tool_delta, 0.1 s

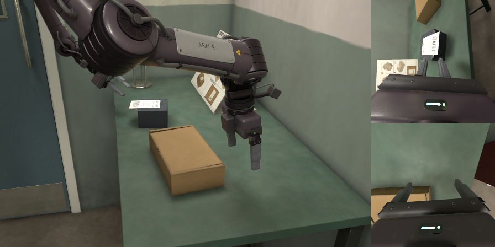R 145 427 728, 13 99 4, 34 0 -94, 110. L -225 426 1184, 75 52 -41, -57 82 -2, 26. Base. Camera 532, 0 43 90, 100 -1 0

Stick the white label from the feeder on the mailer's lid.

R500501500500500500500 L528503528500498499500 B500500500
